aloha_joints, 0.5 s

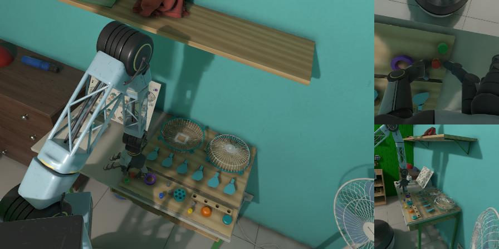R joints 44 42 6 133 -13 5 -89, 419 -265 39, 2 4 -100, 45 89 5, 32, tips 0 -29 176, 30 125 157, 0 26 178, -30 125 157. Torso joints 568. Camera -314 -244 1151, 67 -22 -71, -18 -97 14
[0.760, 0.732, 0.103, 2.327, -0.227, 0.095, -1.561, 0.21, 0.000, -0.029, 0.176, 0.030, 0.125, 0.157, 0.000, 0.026, 0.178, -0.030, 0.125, 0.157, 0.568]

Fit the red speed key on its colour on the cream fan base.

[0.757, 0.741, 0.100, 2.324, -0.228, 0.088, -1.560, 0.03, 0.000, -0.021, 0.176, 0.030, 0.124, 0.157, 0.000, 0.018, 0.178, -0.030, 0.124, 0.157, 0.568]
